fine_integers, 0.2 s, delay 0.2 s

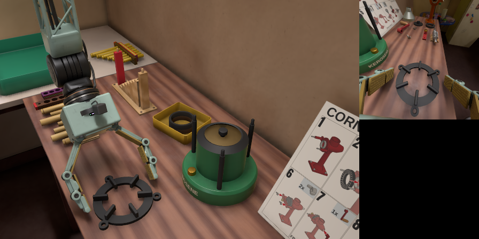R 641 -288 809, 3 -69 -72, -100 -5 1, 166. Camera 480 -800 1397, 44 69 -58, 84 -54 0
64090,-28759,80928,18202,-17303,7293,16576

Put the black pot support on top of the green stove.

64109,-28876,79985,18233,-17313,7323,16571
